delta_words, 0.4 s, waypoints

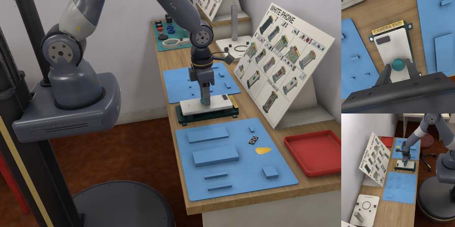R 55 539 926, 1 100 0, 11 0 -99, 42. Base. Camera 593, -6 53 84, 99 12 0

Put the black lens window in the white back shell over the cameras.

R right 20 up 26 near 32 ccw 7 close 14 B500500500
